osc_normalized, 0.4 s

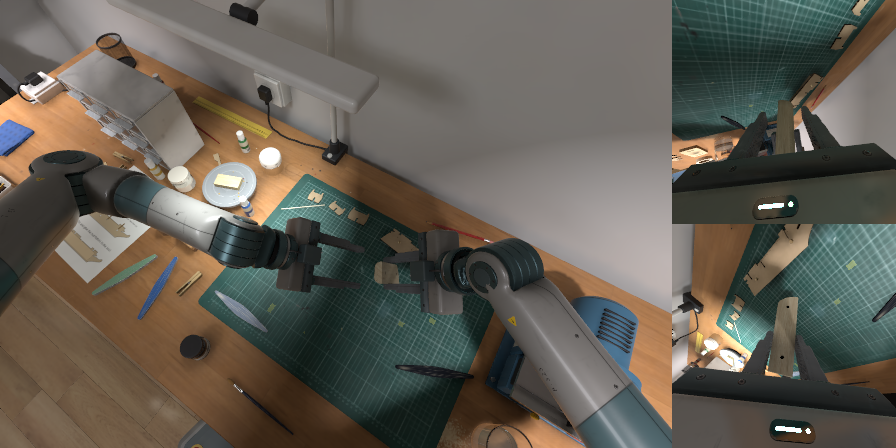R 603 72 142, -10 49 -87, -68 -67 -30, 40. L 565 137 125, 58 -48 -66, 77 58 26, 64. Base. Camera 386 -7 763, 31 34 -89, 71 -70 -2

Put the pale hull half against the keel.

[-0.104, 0.000, 0.045, 0.182, 0.161, -0.058, 0.52, -0.046, -0.024, 0.037, 0.010, -0.038, -0.035, 0.00, 0.000, 0.000, 0.000]
